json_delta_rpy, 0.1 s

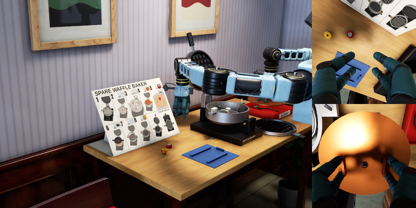R 387 -193 176, 0 0 -100, 0 -100 0, 85, tips 19 -50 131, 19 51 131, -19 51 131, -19 -50 132. L 557 277 156, -1 -1 -100, 47 -88 1, 36, tips 19 26 131, 19 -26 131, -19 -25 131, -19 25 131. Base. Camera -495 1502 664, 68 -68 -28, -71 -71 1

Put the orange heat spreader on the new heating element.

{"right": {"position": {"x": 11.4, "y": 21.3, "z": 1.9}, "grip": 0.63}, "left": {"position": {"x": 5.4, "y": 16.7, "z": -14.4}, "rotation": {"roll": -0.1, "pitch": -0.1, "yaw": 2.0}}}
